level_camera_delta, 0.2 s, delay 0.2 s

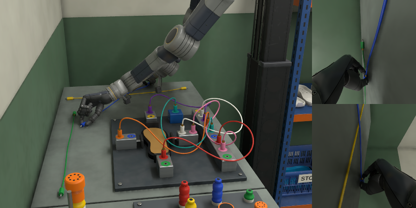R -40 582 1687, 10 66 74, -97 -11 22, 1, tips 12 35 124, 16 58 126, 6 44 71, -10 40 63, -21 40 57. L -268 583 1246, -33 63 -70, 93 11 -34, 1, tips 12 -35 124, 16 -58 126, 6 -44 71, -10 -40 63, -21 -39 57. Base. Camera 593, 0 38 93, 100 0 0

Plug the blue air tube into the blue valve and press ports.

R501491500500500499499t505518494i504481493m500500496r500500497l500501497 L502492500500500499499t504484495i504519493m500500496r500499496l501499497 B500500500
